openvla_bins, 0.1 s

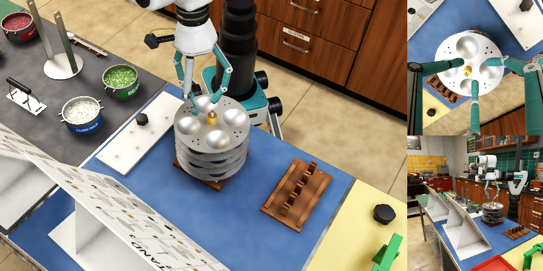R -8 -73 921, 5 68 73, 30 -71 64, 45, tips 0 -30 199, 25 14 199, -25 14 199. Base. Camera 879, 0 -62 -79

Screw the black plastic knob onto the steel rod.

119 126 134 128 119 118 66 128 128 128 128 128 128 128 128 128 128 128 128
